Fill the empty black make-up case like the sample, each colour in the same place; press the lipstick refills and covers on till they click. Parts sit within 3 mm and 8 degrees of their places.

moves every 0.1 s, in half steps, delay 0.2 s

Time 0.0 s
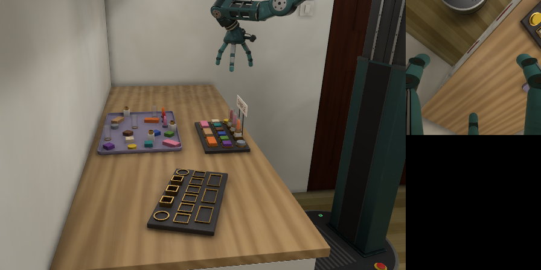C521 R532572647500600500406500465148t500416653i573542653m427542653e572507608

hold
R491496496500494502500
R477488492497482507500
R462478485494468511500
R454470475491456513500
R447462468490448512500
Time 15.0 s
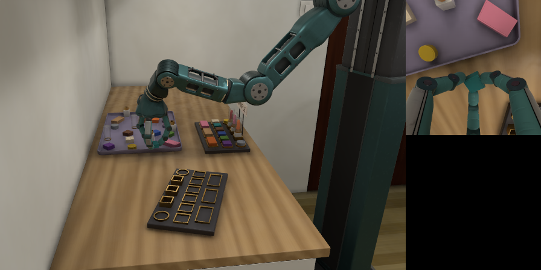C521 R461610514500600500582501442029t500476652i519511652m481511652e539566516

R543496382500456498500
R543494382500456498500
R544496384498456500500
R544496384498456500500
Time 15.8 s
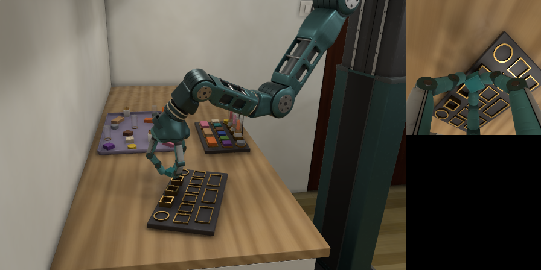C521 R479608464500600500600500505029t500476652i519511652m481511652e550569499

R533502413498468500500
R523510433498476500500
R513516462498486500500
R505514485498494500500
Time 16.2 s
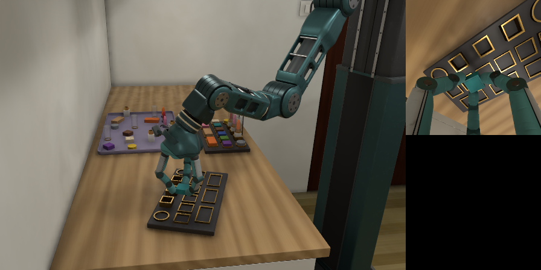C521 R488608440500600501594500534029t500476652i519511652m481511652e552565489

R502510498
Ri488492494m513491493
Ri488492494m513491493
Ri488492494m513491493
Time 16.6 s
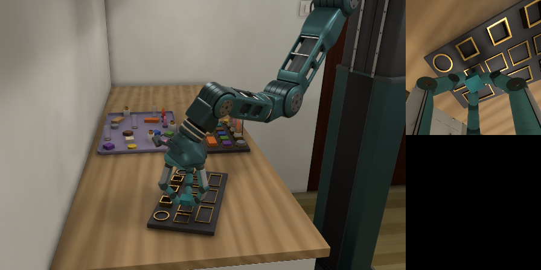C521 R490611436500600500592500538029t500476652i519511652m481511652e552565488

Ri488492494m513491493
R499502506t500511495i488492494m513491493
R499504508i488492494m512491493
R499510506i488492494m513491493
R500516502i488492494m513491493
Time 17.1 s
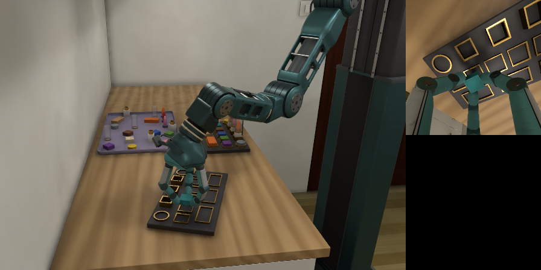C521 R489611437500600500593500538028t500477652i519511652m481511652e553565489

R502518502i488492494m513491493
R500514500t500508497i491494496m510493495
R500510500t500503499i497498499m503498499
Rt500499500i501500500m499500500
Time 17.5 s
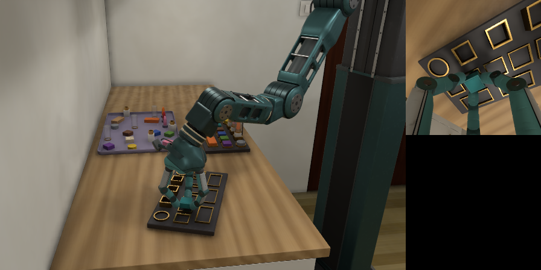C521 R489615438500600500593500538029t500477652i519511652m481511652e553566490

Rt500499500i501501500
Rt500498500i501501500m499501500
Rt500498500i502501500m498501500
hold
R500500500i502501500m498501500
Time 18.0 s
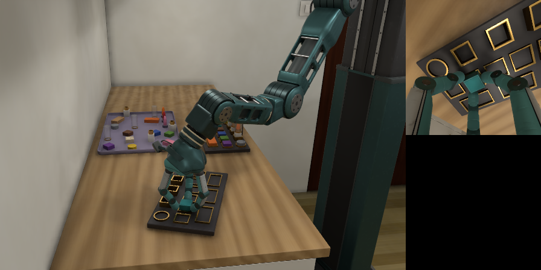C521 R489615438500600500593500538033t500474652i521512653m479512653e553566490

R500498500i502501500
R500484500
R499470506500502500500t500498500i503502500m497501500
R494466533500508500500t500497500i503502500m497502500
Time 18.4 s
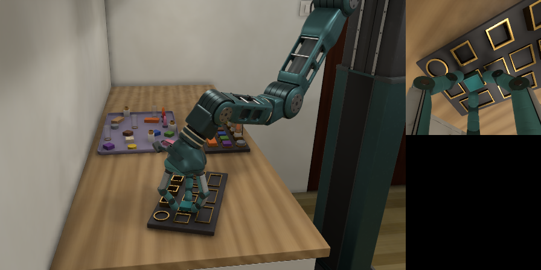C521 R489615438500600500593500538037t500473652i523513653m477513653e553566490

R487472567500512500500
R482482596500518500500
R479490612500522500500
R477496620502524498500
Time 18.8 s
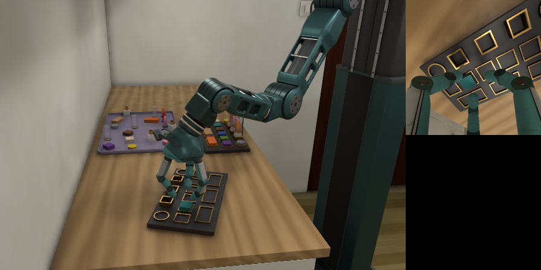C521 R488608447500600499595501532043t500470652i526515653m474515653e553569496

R477500620502526498500
R478500618502528500500
R478500618502528500500
R478500618500528500500
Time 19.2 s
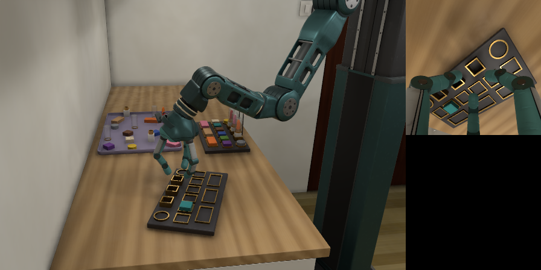C521 R483608469500600500599500516044t500470652i526515653m474515653e554573504

R476500618500528500500
R478500618502528500500
R478498618502528500500
R478498618502528500500
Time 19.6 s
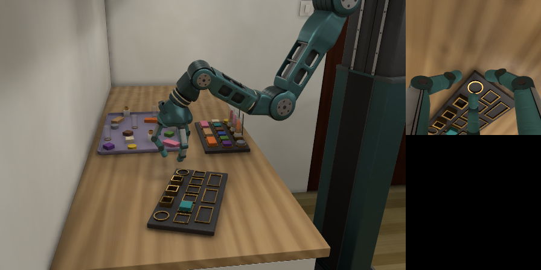C521 R479608495500600499600500495044t500470652i526515653m474515653e554575514

R476500618500530500500
R476500616500528500500
R480502608502526500500
R485508589502520500500
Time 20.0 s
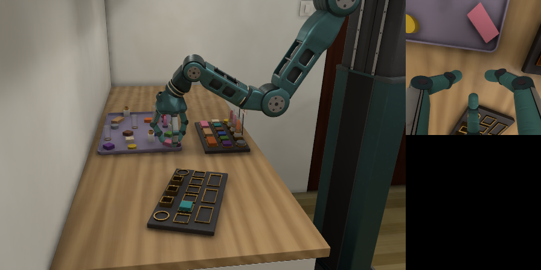C521 R473607523500600499596500471044t500470652i526515653m474515653e551575525

R487512567502516500500
R493514537
R497516514
R500512502500500500500
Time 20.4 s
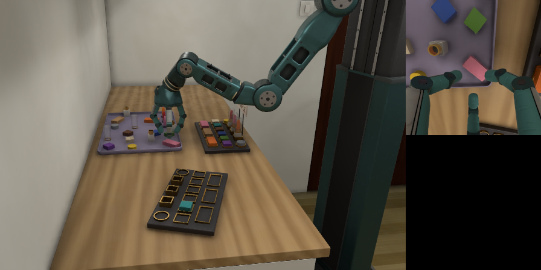C521 R470609539500600500591500459044t500470652i526515653m474515653e549573530

hold
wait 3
R500500498
hold
hold
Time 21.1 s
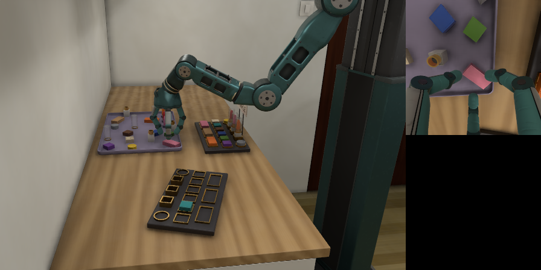C521 R470611541500600500591500458044t500470652i526515653m474515653e549574530

hold
R500512500
R498526500
R500534500
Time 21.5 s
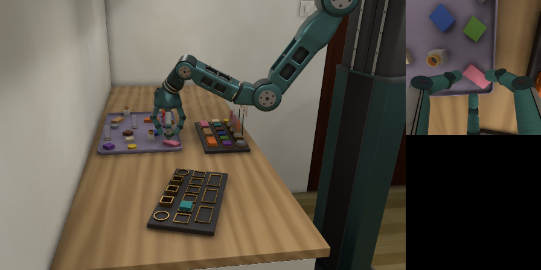C521 R470611541500600500591500458044t500470652i526515653m474515653e549574530

R500530500t500503500i497498500m503498500
R500522500t500505500i495497500m505497500
R500512500
Rt500505500i495497500m505497500
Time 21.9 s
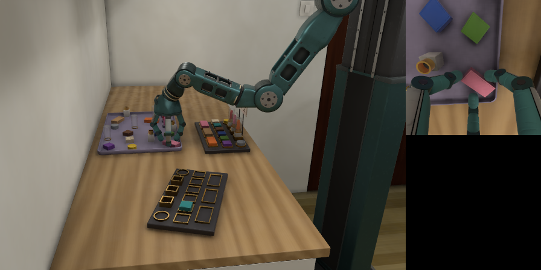C521 R470618541500600500591500458041t500472652i525514653m475514653e550574530

Rt500500501i495497500m505497500
Rt500501499i498499499m502499499
Rt500505498i494496497m507496497
Rt500510496i489493494m512493494
Rt500512496i486492493m514492493
R500498500
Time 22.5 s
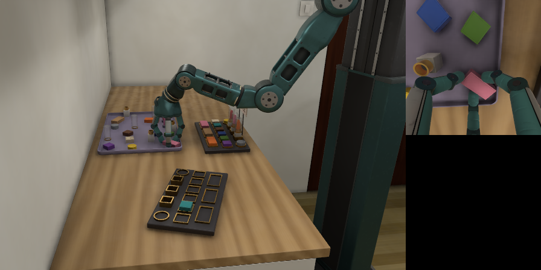C521 R470619541500600500591500458032t500475652i521512653m479512653e550574530

R498488498t500510496
R494478497t500506498i491494496m509495496
R477476494500492500500
R459482490500486500500
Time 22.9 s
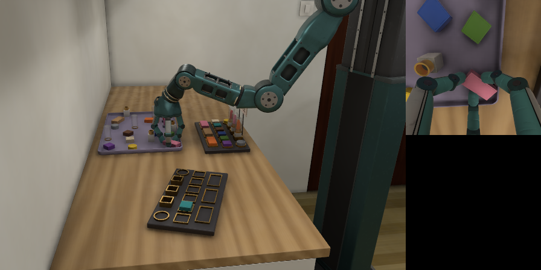C521 R469617541500600500591500458030t500477652i520512652m480511652e550574530

R453494489500486500500
R461508491500488500500
R478512496
R494512499
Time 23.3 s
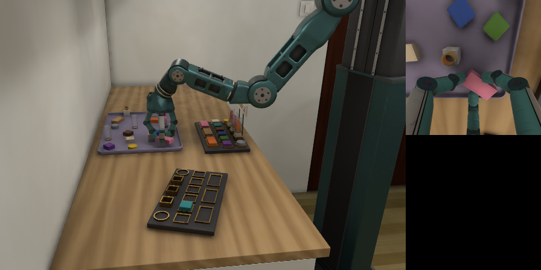C521 R462615539500600500594500466030t500477652i521512652m480511652e542569530

R500512500
R502514500t500505498i492495497m506496498
R500510500t500502499i497498499m502499499
Rt500499500i501500500m499500500
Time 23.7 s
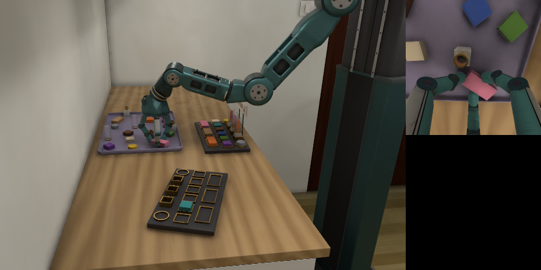C521 R460618539500600500595500468030t500477652i521512652m480511652e542569530

R500500500t500499500
Rt500498500i501501500m499501500
R500500500500498500500t500497500i502501500m498501500
R500500500t500495500i504502500m496503500
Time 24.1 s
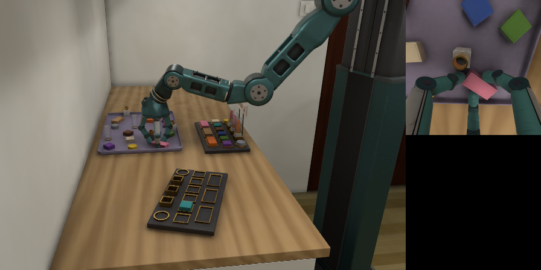C521 R460619539500600500595500468034t500475652i522513653m478512652e542569530

hold
Rm497502500
R500498500t500499500
R500484500
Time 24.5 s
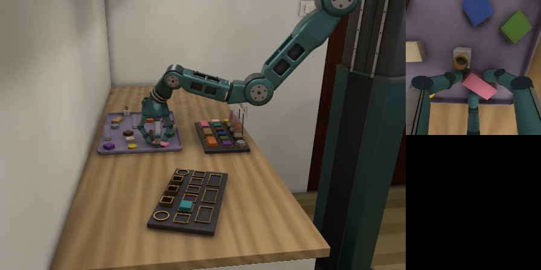C521 R460619539500600500595500468043t500470652i526515653m475515652e542569530

R500468500500502500500t500498500i501501500m499501500
R502460500500512500500
R504460499500526500500t500499500
R505470497500538500500
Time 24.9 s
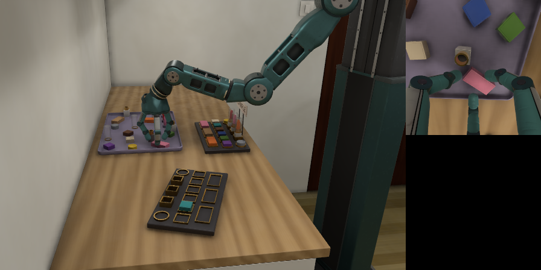C521 R460614539500600500594500467045t500469652i527515653m473515652e542569530

R505482495500546500500
R507494495500550500500
R509500498500552498500
R509504498500552498500
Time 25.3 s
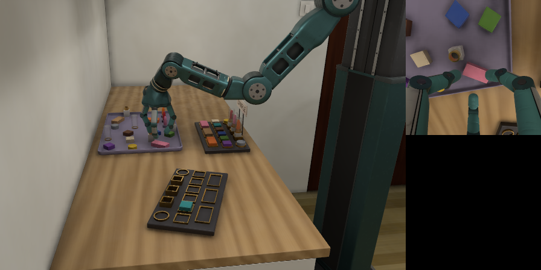C521 R461609538500600500581500441046t500468652i527516653m473516653e540567528

R507504495502552500500
R507504495502552500500
R507504495500550500500
R507504497500550500500
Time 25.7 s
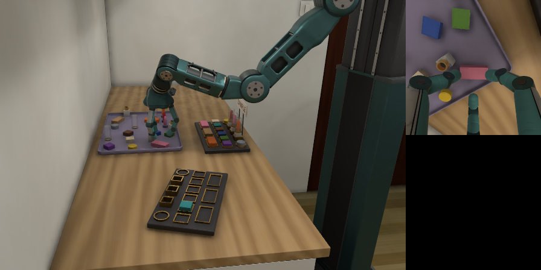C521 R463610537500600500553500415046t500468652i527516653m473516653e537565525

R507506497500548498500
R505504497500540498500
R504502499500530500500
R502502498500518500500
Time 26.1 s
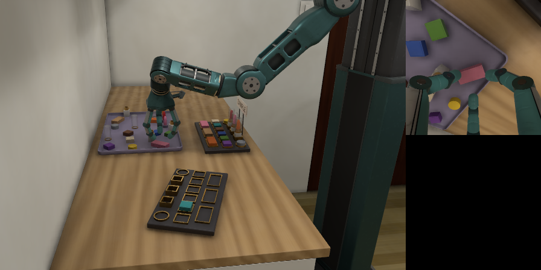C521 R464611537500600500519500402046t500468652i527516653m473516653e534562524

R502502498500510500500
hold
R502500500500502500500
hold
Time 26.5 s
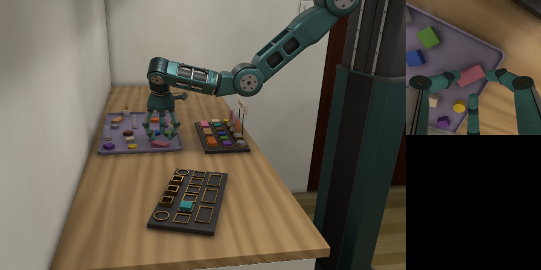C521 R465611536500600500507500400046t500468652i527516653m473516653e532560523

R500500500
R500502500
R500512500
R500526502
R500532502
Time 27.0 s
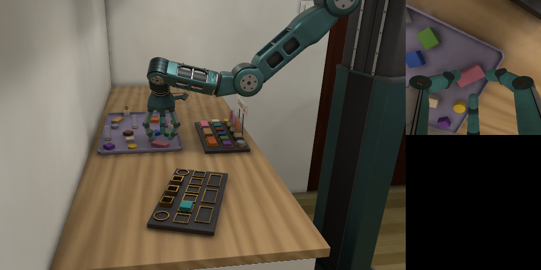C521 R465611536500600500506500400046t500468652i527516653m473516653e532560523

R500530500t500503500i497498500m503499500
R500522500t500505500i495497500m504497500
R502512500i495497500
R500504500t500505500i495497499m504497500
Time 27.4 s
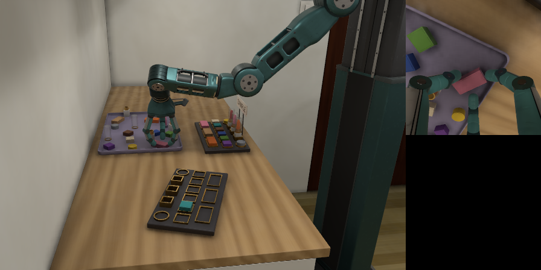C521 R465617537500600500506500400045t500469652i527515653m473515652e532560523

Rt500505500i495497499m504497500
Rt500505500i495497500m504497500
R500500500t500501500i499500500m501499500
Rt500504498i495497497m506497497
